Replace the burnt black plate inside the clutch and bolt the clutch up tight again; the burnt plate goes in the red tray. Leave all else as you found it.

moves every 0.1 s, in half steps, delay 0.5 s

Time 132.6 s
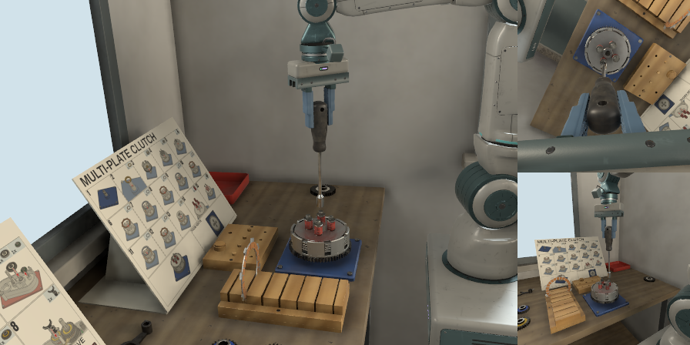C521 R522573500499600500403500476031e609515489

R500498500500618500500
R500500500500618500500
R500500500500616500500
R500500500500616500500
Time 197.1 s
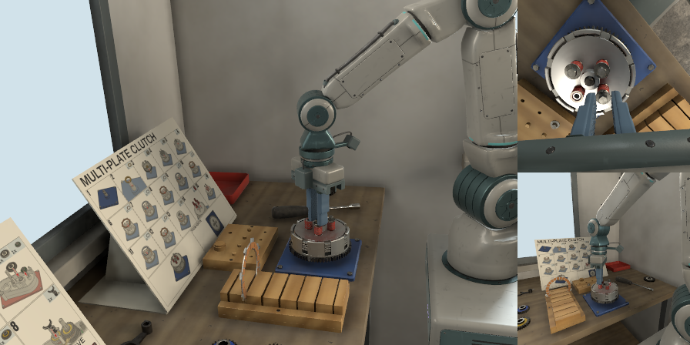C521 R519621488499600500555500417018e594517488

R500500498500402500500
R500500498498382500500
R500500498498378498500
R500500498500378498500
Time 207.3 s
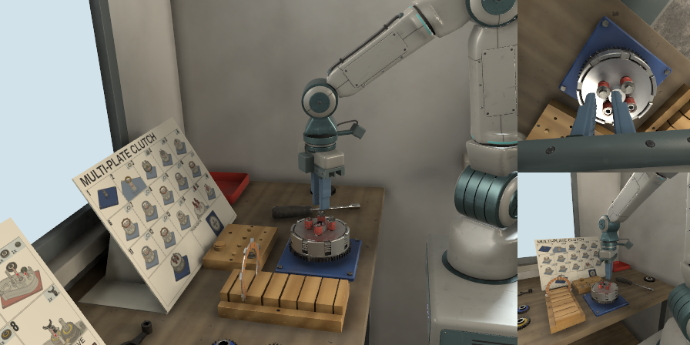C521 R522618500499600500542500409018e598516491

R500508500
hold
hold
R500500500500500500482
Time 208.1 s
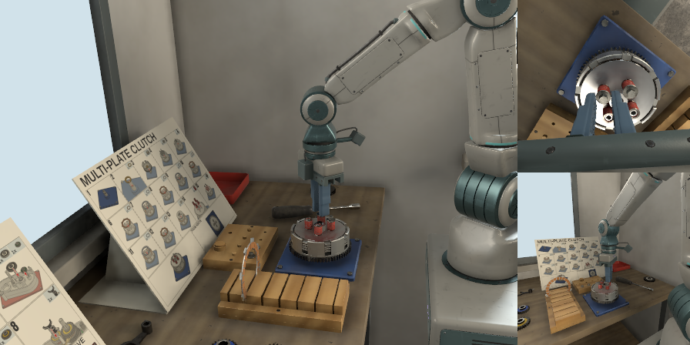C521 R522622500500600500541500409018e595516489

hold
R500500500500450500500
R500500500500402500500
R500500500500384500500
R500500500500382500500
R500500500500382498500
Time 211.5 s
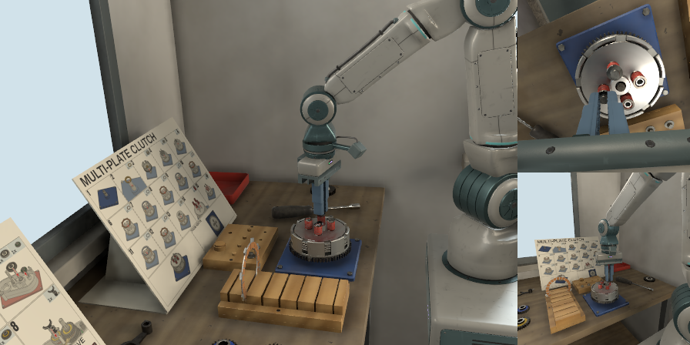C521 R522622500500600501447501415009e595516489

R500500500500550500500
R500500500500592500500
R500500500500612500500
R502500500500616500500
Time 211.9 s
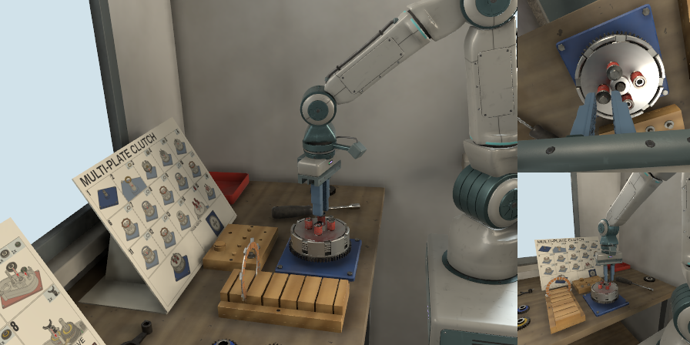C521 R522622500500600501447500415018e595516489

R502500500502616500500
R500500500502616500500
R498500498500618500500
R500500500500618502500
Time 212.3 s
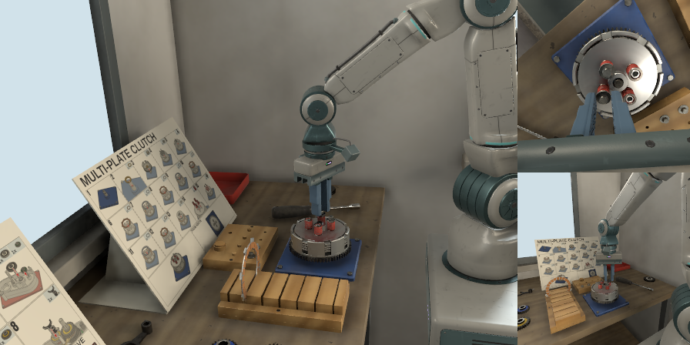C521 R522622500500600500421500439018e595516489

R500500500502616500500
R500498500502616500500
R500500500500618500500
R502500500500618502500
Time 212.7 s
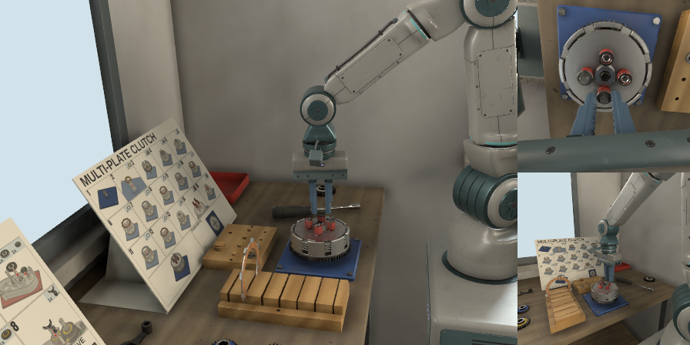C521 R522622500501600500402501521018e595516489

R500500500500616500500
R500500500500616500500
R500500500500618500500
R500500500502618500500
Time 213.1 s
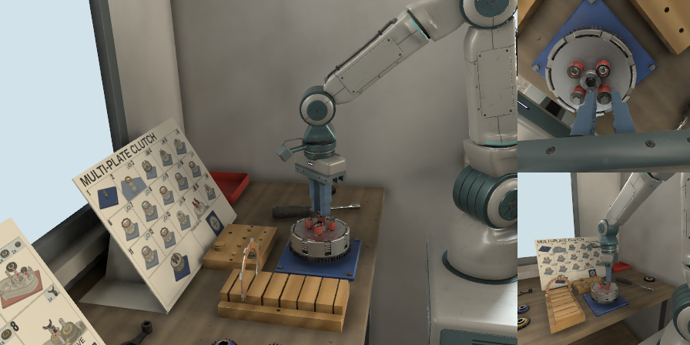C521 R522622500501600500453500588018e595516489

R500500500502616500500
R500500500500616502500
R500498502500618502500
R500500502500618500500
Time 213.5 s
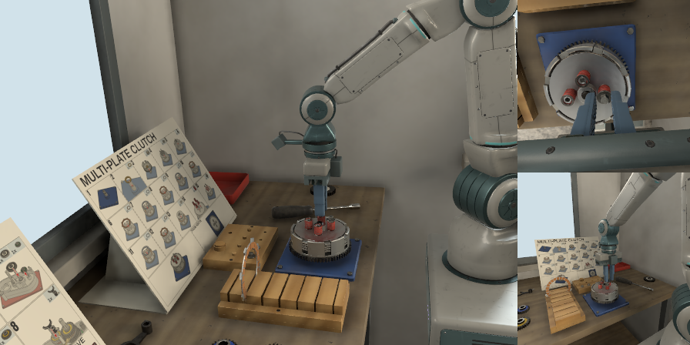C521 R522622500500600499538500593018e595516489

R500500500500616500500
R500500500500616500500
R500500500502616500500
R500500500502610500500
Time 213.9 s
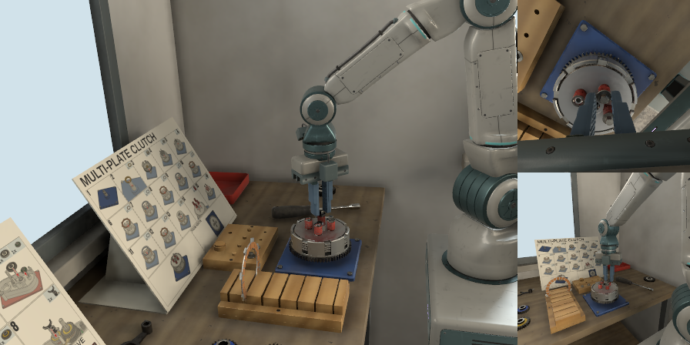C521 R522622500500600500595500531018e596516490

R500500500500570502500
R500500500500524502482
hold
R500500498500500500500
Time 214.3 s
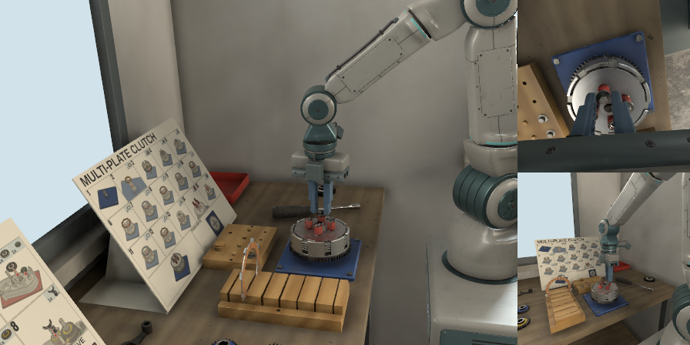C521 R522622500500600500585500447018e596516490

hold
R500500500500492500500
R500500500500450498500
R500500500500408498500
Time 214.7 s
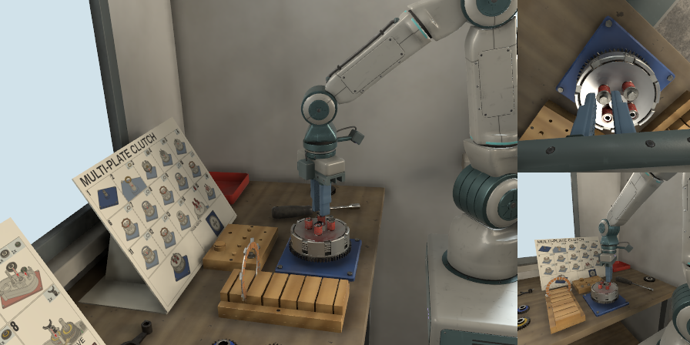C521 R522622500499600500547500411009e596516490

R500500500498388500500
R500500500498384500500
R500500498500382498500
R500500498500382498500
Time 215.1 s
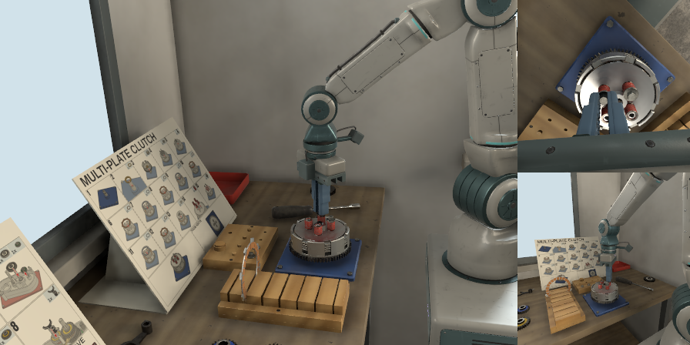C521 R522622500499600500552501415009e596516490

R500500498498384500500
R500500498498384500500
R500500500498382498500
R500500500500382498500
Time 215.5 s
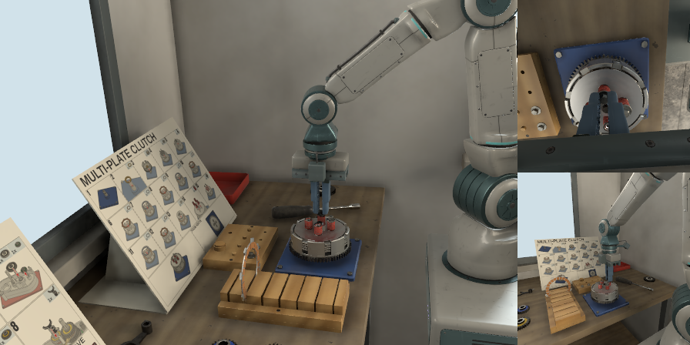C521 R522622500499600500598501481009e596516490

R500500500500384500500
R500500500500384500500
R500500500500384498500
R500500500500382498500
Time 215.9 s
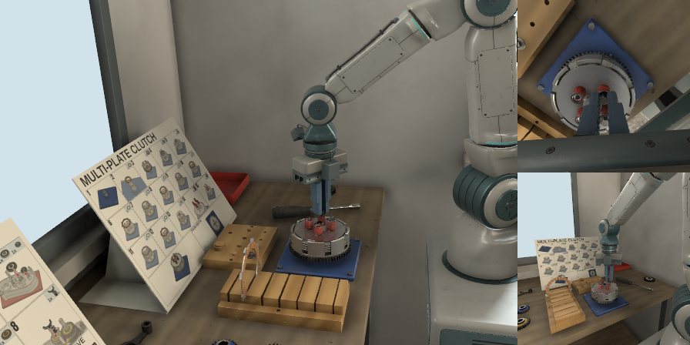C521 R522622500500600500578501563009e596516490

R500500500498382500500
R500500500498382500500
R500500500500384498500
R500500500500384498500
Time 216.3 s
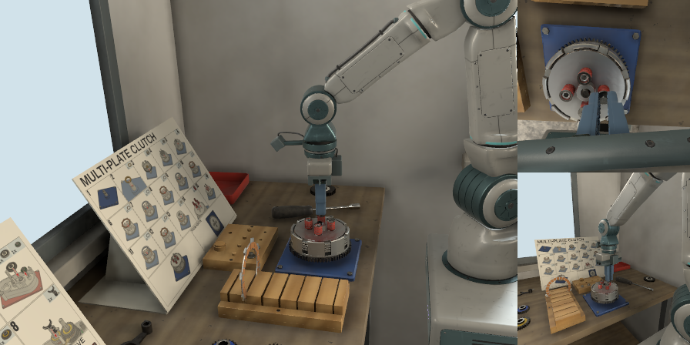C521 R522622500500600500502500600009e596516490

R500500500500382500500
R500500500498382500500
R500500500498384500500
R500500500500384500500
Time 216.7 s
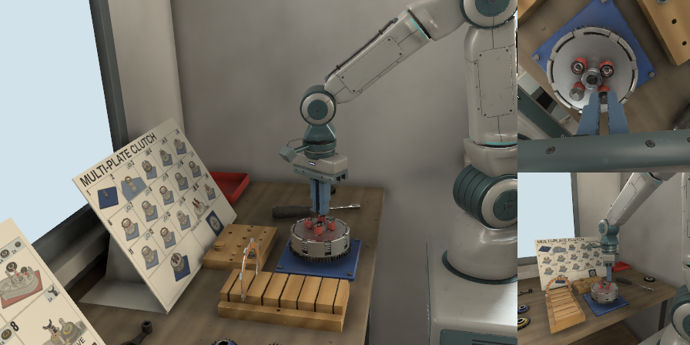C521 R522622500500600500424500565009e595516490

R500500500500382500500
R500500500500390498500
R500500500500432500500
R500500500500476500500
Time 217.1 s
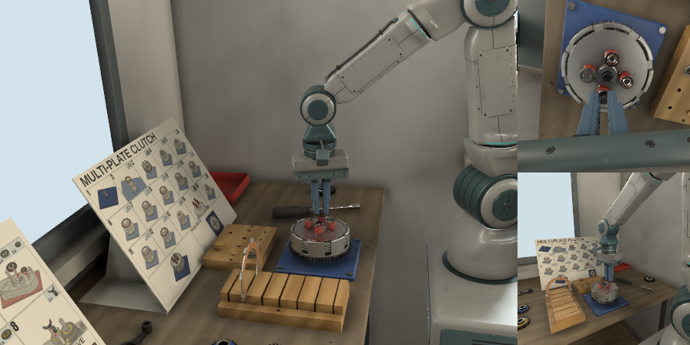C521 R522622500500600500401500484009e595516490

hold
hold
R500500500500500500510
R500500500500500500509
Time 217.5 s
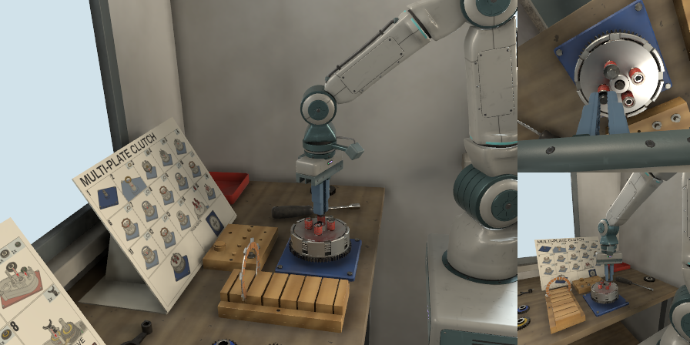C521 R522621500500600501443501418009e596516490

hold
hold
R500500500500526500500
R500500500500572500500
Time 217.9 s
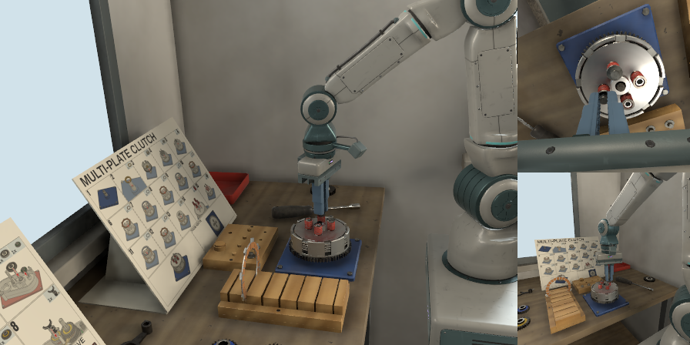C521 R522621500500600501447501415009e596516490

R500500500500606500500
R500500500500616500500
R500500500500616500500
R500500500502616500500
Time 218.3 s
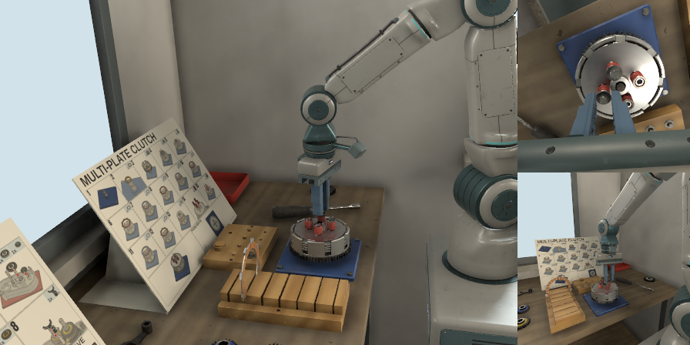C521 R522621500500600501445501417018e596516490

R500500500502618500500
R500500500500618500500
R500500500500616502500
R500500500502616500500
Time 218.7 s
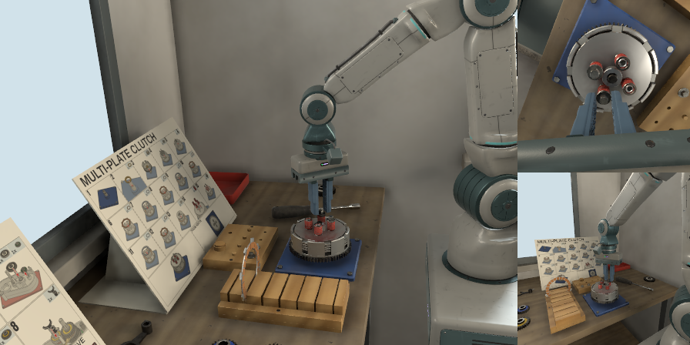C521 R522622500500600500403501478018e595516490

R502498498500616500500
R500500500500618500500
R500500502500618500500
R500500500502616500500
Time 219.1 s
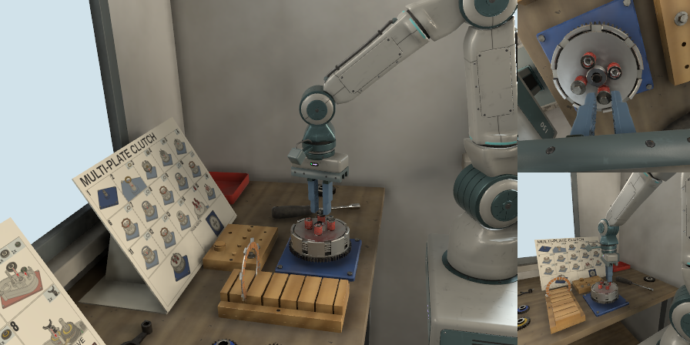C521 R522622500501600500420501561018e595516490

R500500500502616500500
R500500500500618500500
R500500500500618500500
R500500500500616500500
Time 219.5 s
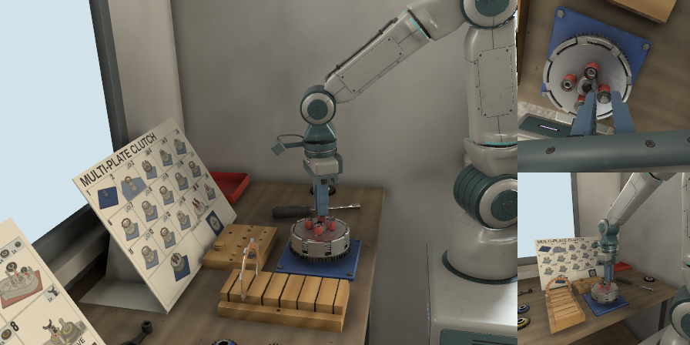C521 R522622500500600499495501600018e595516490

R500500500502616502500
R500500500502618502500
R500500500500618500500
R500500500500616500500
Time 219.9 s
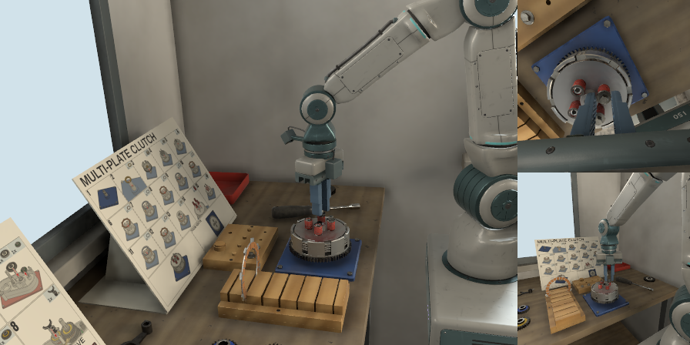C521 R522622500500600499574500568018e595516490

R500500500500616500500
R500498500500616502500
R500500500500592500500
R500500500500546500500
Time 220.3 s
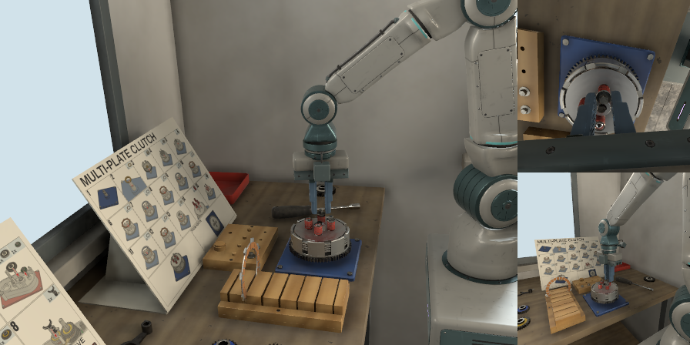C521 R522622500499600500599501487018e596516490

R500500500502512500482
hold
R500500500500498500500
hold
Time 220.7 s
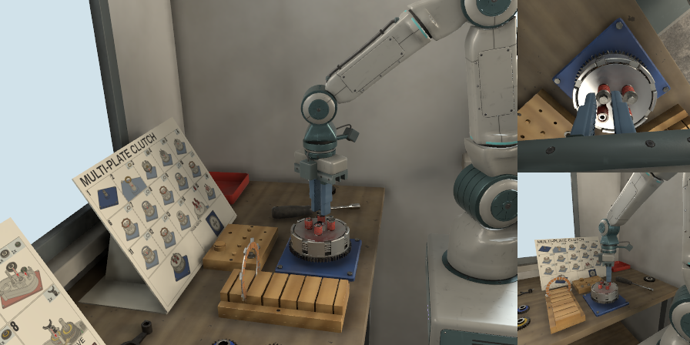C521 R522621500499600500556500417018e596516490

R500500500500474500500
R500500500500428500500
R500500500498394500500
R500500500498384500500
R500500500500384500500
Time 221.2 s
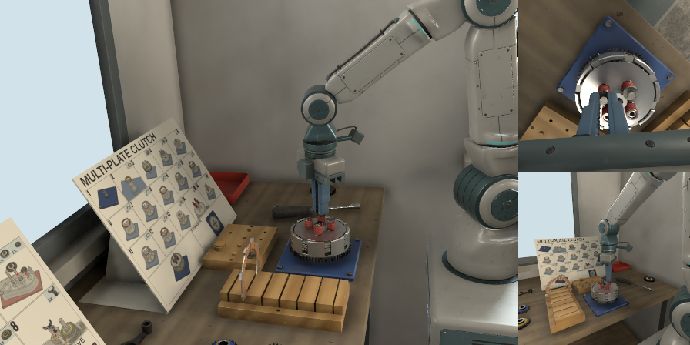C521 R522621500499600500546501411009e596516490

R500500500500384500500
R500500500500382498500
R500500500500382498500
R500500500500384500500
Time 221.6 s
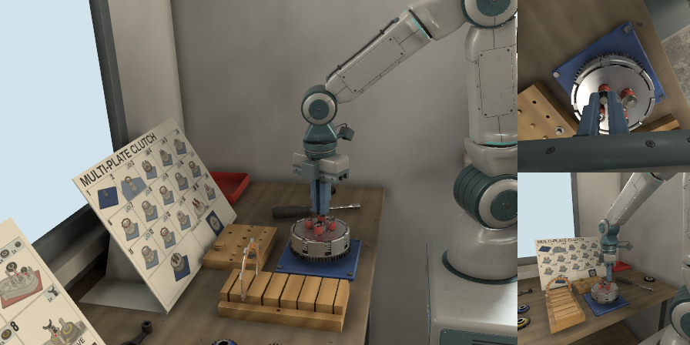C521 R522621500499600500581501441009e596516490

R500500500498384500500
R500500500498382498500
R500500500500382498500
R500500500500382500500
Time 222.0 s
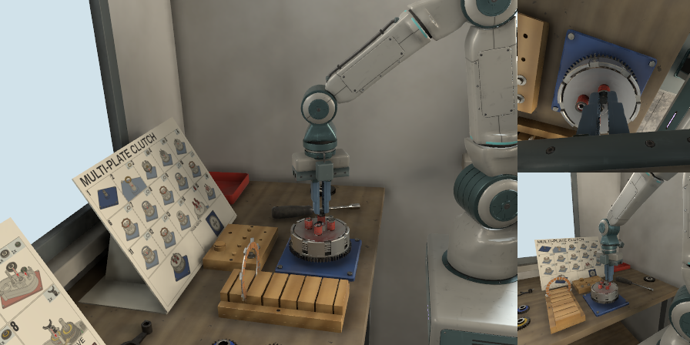C521 R522621500500600500597501524009e596516490

R500500500500384500500
R500500500500384500500
R500500500498382500500
R500500498498382500500
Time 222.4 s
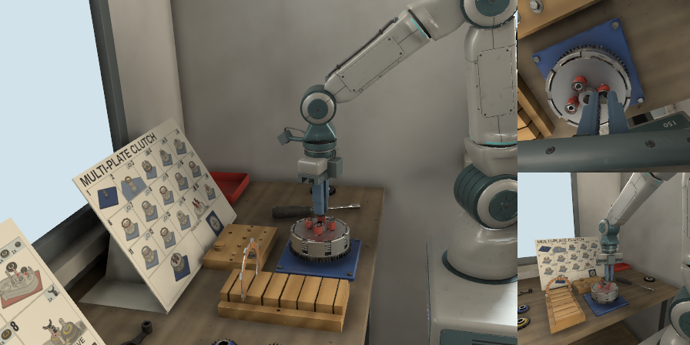C521 R522621500500600499544501590009e595516490

R500500498500384500500
R500500500500384500500
R500500500500382498500
R500500500500382498500
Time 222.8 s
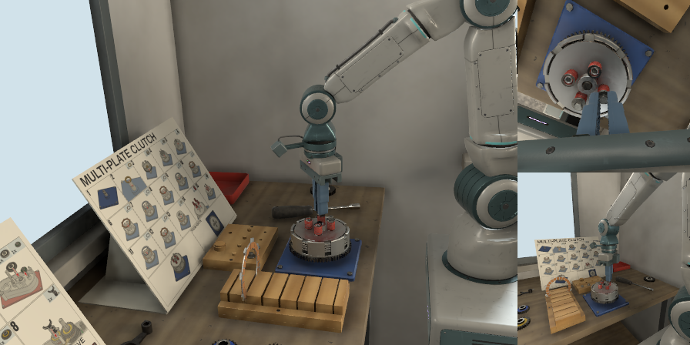C521 R522621500500600500460500591009e595516490

R500500500500384500500
R500500498498384500500
R500500500498382498500
R500500500498408500500
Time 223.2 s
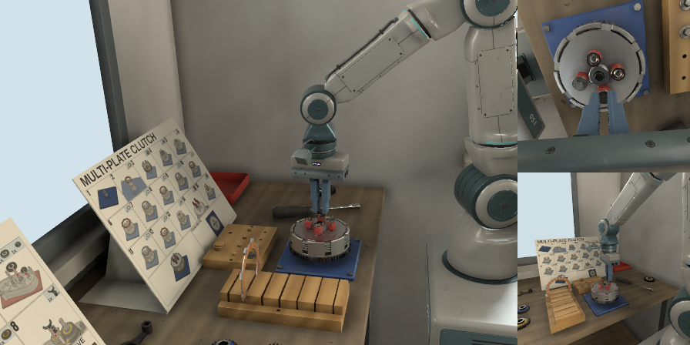C521 R522621500500600500404500528009e596516490

R500500500500456500500
hold
hold
R500500500500500500510
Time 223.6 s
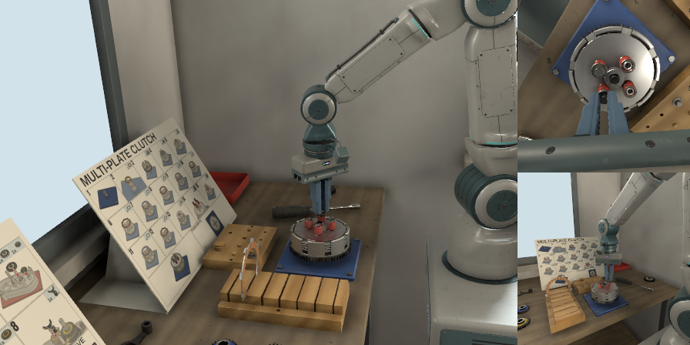C521 R522621500500600501417500444009e596516490

R500500500500500500509
hold
hold
R500500500500508500500
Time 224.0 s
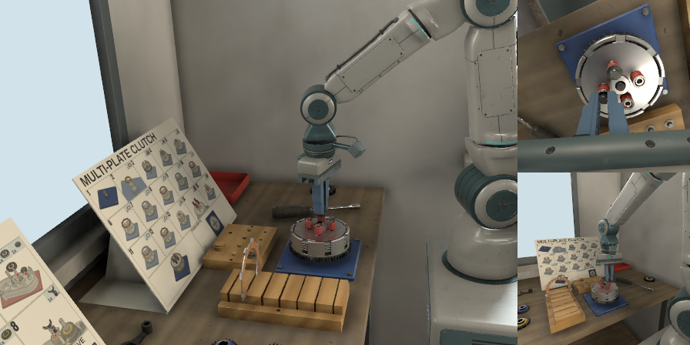C521 R522621500500600501447501415009e596516490

R500500500500548500500
R500500500500592500500
R500500500500612500500
R500500500502616500500
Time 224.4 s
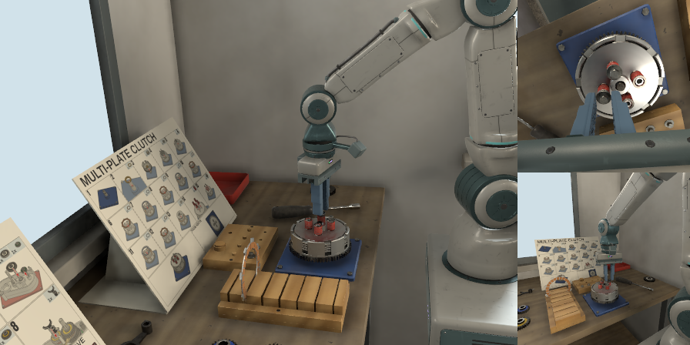C521 R522621500500600501447501415018e596516490

R502500500502618500500
R500500498500618500500
R500500500500616500500
R500500500502616500500
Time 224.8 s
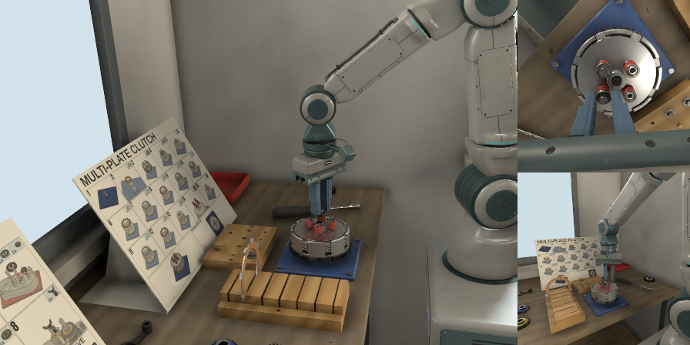C521 R522621500500600500415500448018e596516490

R500500500502618500500
R500500500500618500500
R500500500500616500500
R500500500500616500500
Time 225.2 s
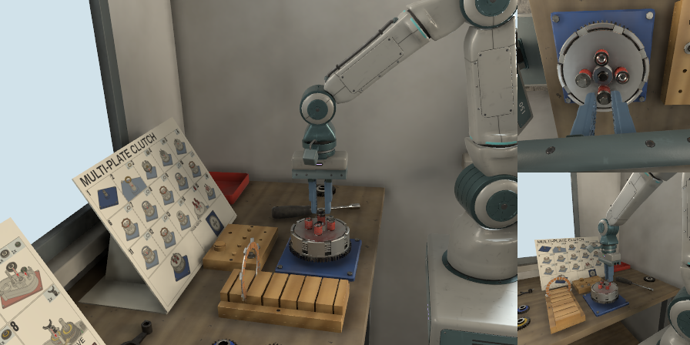C521 R522621500501600500405501532018e595516490

R500498500502616502500
R500500500502618500500
R500500500500618500500
R500500500500618500500
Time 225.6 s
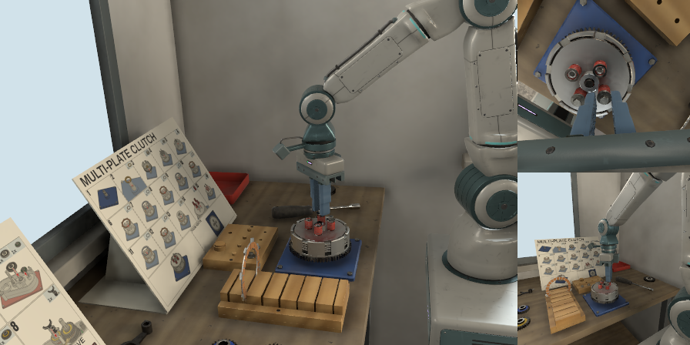C521 R522621500501600500463501593018e595516490

R500500500500616500500
R500500500500616500500
R500500502502616500500
R500500502502618500500
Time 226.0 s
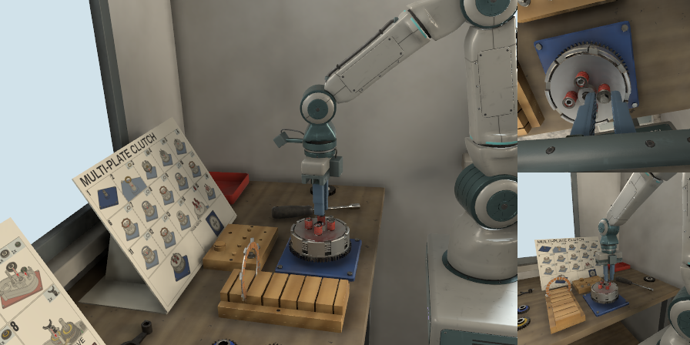C521 R522621500500600500548500588018e596516490

R500500500500618502500
R500500500500616502500
R500498500500616500500
R500500500500610500500
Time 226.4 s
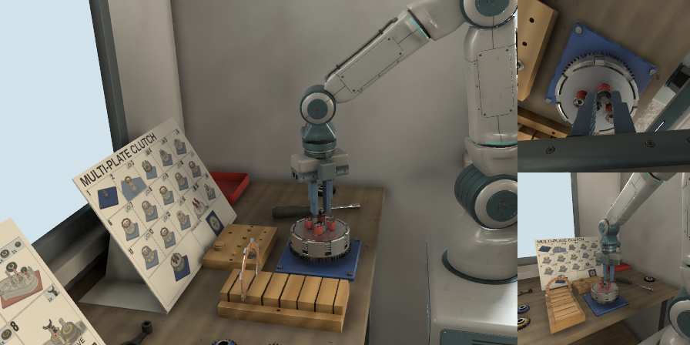C521 R522621500500600499598500520018e596516490

R500500500502570500500
R500500500502524500482
R500500500
hold
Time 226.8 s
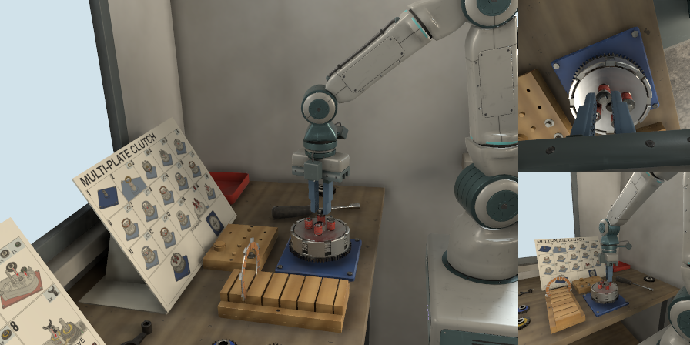C521 R522621500499600500579501438018e596516490

hold
R500500500500492500500
R500500500498452500500
R500500500498408500500
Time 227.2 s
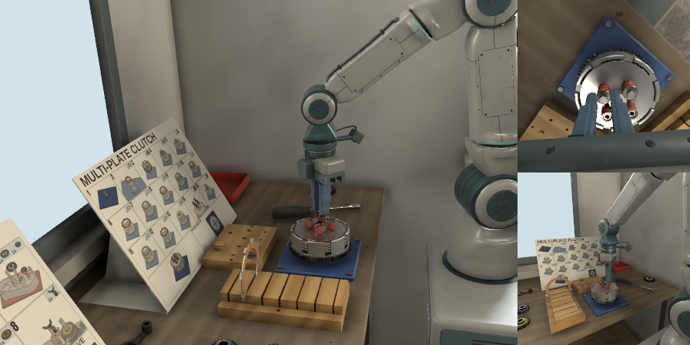C521 R522621500499600501547501412009e596516490

R500500500500388500500
R500500500500384500500
R500500500500382498500
R500500500500382498500
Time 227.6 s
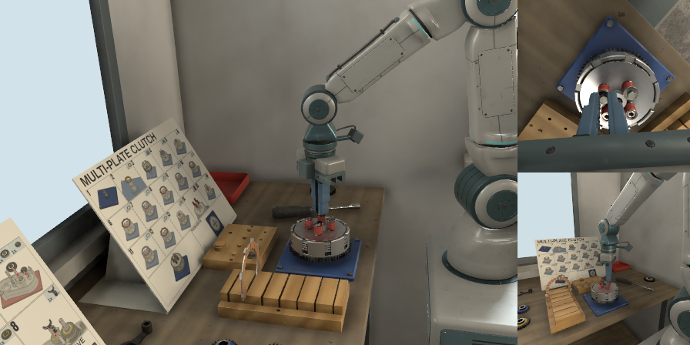C521 R522621500499600500553501415009e596516490

R500500500498384500500
R500500500498384500500
R500500500500382500500
R500500500500382500500
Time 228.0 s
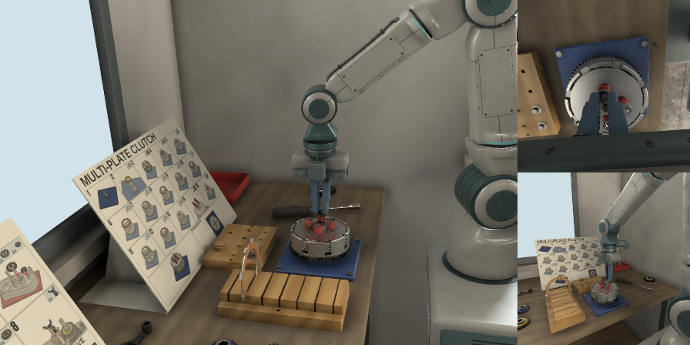C521 R522621500499600500598501481009e596516490

R500500500500384500500
R500500500500384500500
R500500500500382498500
R500500500500382498500
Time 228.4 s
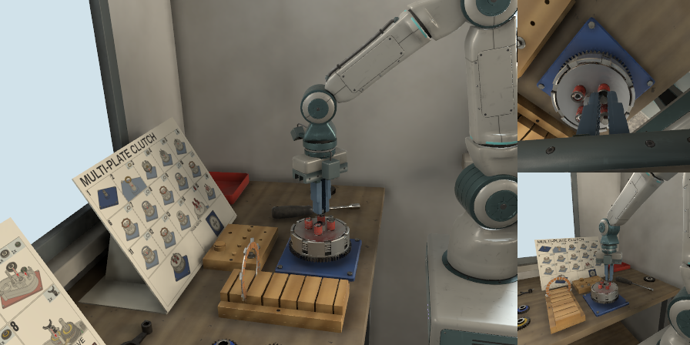C521 R522621500500600499578501563009e596516490

R500500498498384500500
R500500498498384500500
R500500498498382500500
R500500498500382500500
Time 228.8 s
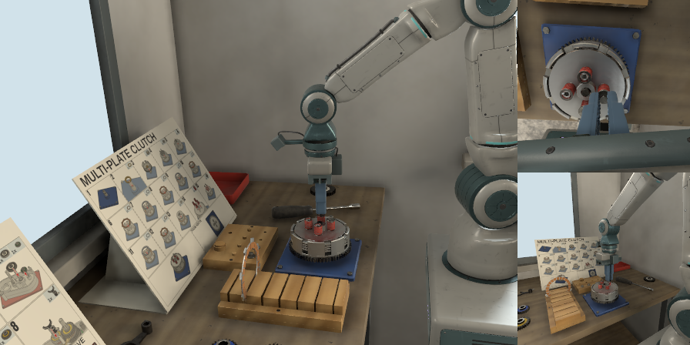C521 R522621500500600500502500600009e596516490

R500500498500384500500
R500500498498384498500
R500500498498382498500
R500500498498382500500
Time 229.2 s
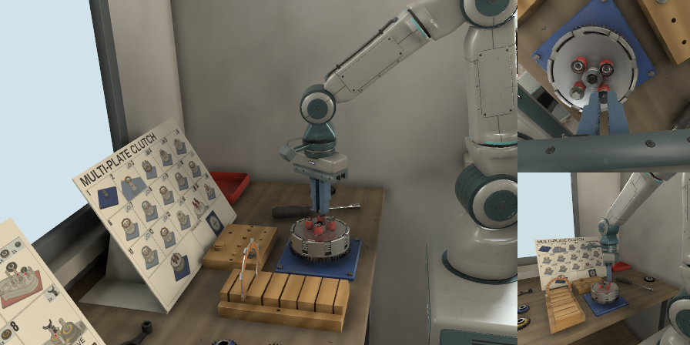C521 R522621501501600500425500566009e596516490

R500500498498384500500
R500500498500392500500
R500500498500430500500
hold
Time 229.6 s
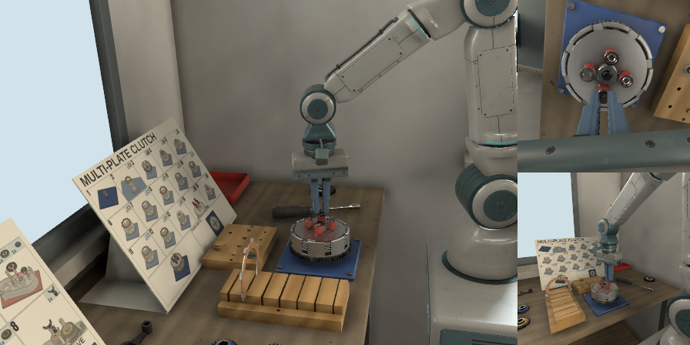C521 R522621501501600501401501485009e596516490

hold
hold
R502500500498500500510
R502500500498500500509
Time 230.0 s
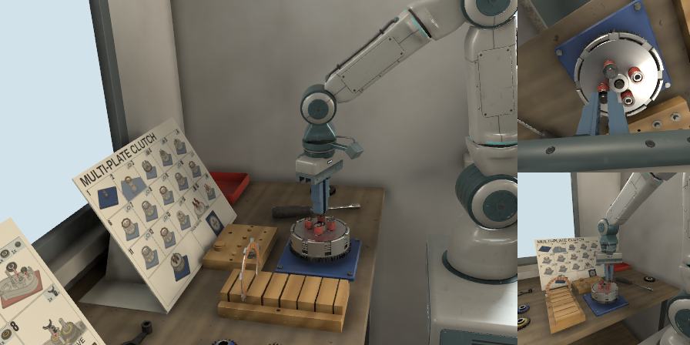C521 R522621500500600501445501416009e596516490

R500500500500500500500
hold
R500500500500520500500
R500500500500558500500
R500500500500584500500
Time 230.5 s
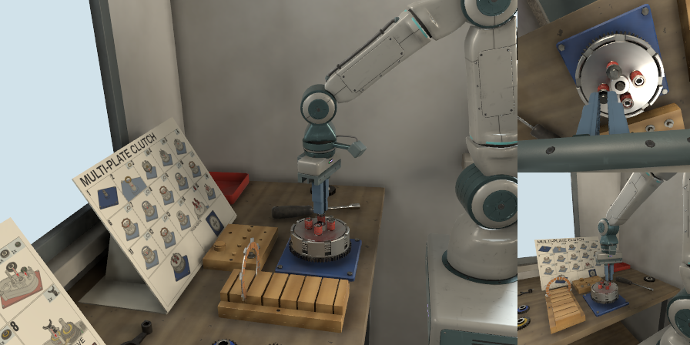C521 R522621500500600501447500415009e596516490

R500500500500592500500
R500500500500594500500
R500500500502594500500
R500500500502572500500
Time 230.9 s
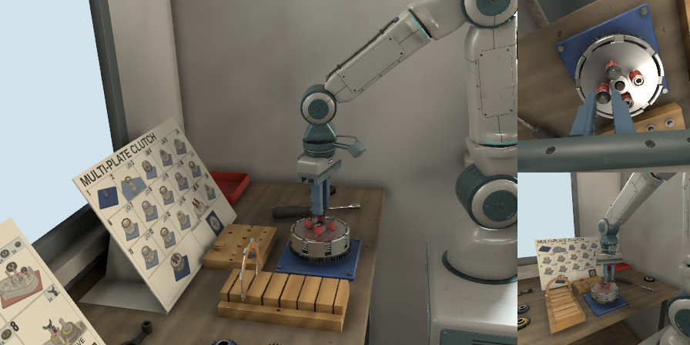C521 R522621500500600501442500418018e596516490

R500500500500536500500
R500500500500510500482
hold
hold
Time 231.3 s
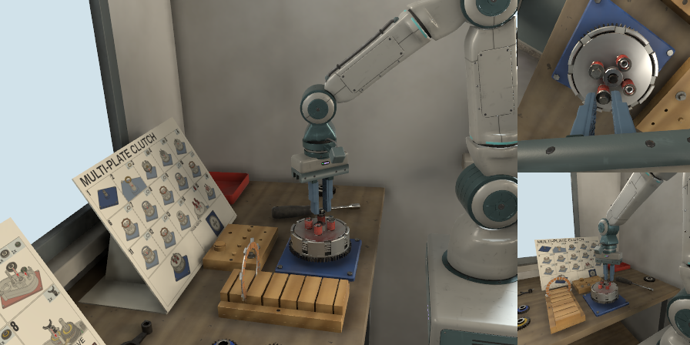C521 R522621500500600500404500471018e596516490

hold
R500500500500476500500
R500500500498434500500
R500500500498406500500
